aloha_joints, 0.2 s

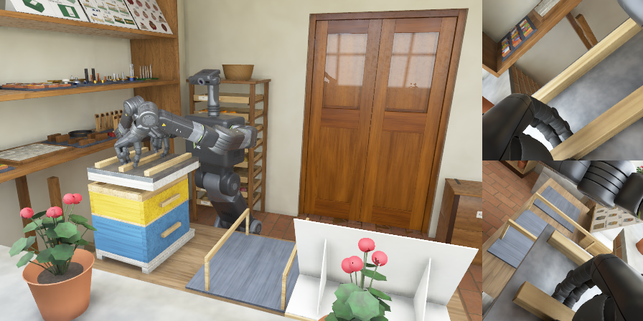R joints 87 9 -52 82 100 -94 -27, 416 57 411, 0 0 -100, -21 98 0, 15, tips 14 30 124, 24 60 126, 5 60 125, -10 43 56, -22 42 51. L joints 98 18 -65 46 104 -89 -46, 593 96 413, 0 0 -100, -21 98 0, 15, tips 15 -31 124, 24 -61 125, 5 -61 125, -10 -43 56, -22 -42 51. Torso joints 376. Base. Camera 1366 1145 785, -78 -56 -27, -58 81 1
[1.712, 0.316, -1.139, 0.794, 1.818, -1.562, -0.799, 0.16, 0.015, -0.031, 0.124, 0.024, -0.061, 0.125, 0.005, -0.061, 0.125, -0.010, -0.043, 0.056, -0.022, -0.042, 0.051, 1.522, 0.163, -0.912, 1.423, 1.741, -1.644, -0.475, 0.16, 0.014, 0.030, 0.124, 0.024, 0.060, 0.126, 0.005, 0.060, 0.125, -0.010, 0.043, 0.056, -0.022, 0.042, 0.051, 0.376, 0.000, 0.000, 0.000]

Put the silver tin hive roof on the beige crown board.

[1.711, 0.319, -1.139, 0.801, 1.819, -1.563, -0.798, 0.00, 0.022, -0.078, 0.095, 0.019, -0.033, 0.111, 0.005, -0.037, 0.112, -0.010, -0.044, 0.055, -0.022, -0.042, 0.051, 1.526, 0.160, -0.912, 1.417, 1.739, -1.644, -0.476, 0.00, 0.020, 0.080, 0.094, 0.018, 0.031, 0.112, 0.005, 0.036, 0.111, -0.011, 0.043, 0.056, -0.022, 0.042, 0.050, 0.376, 0.003, -0.019, -0.008]
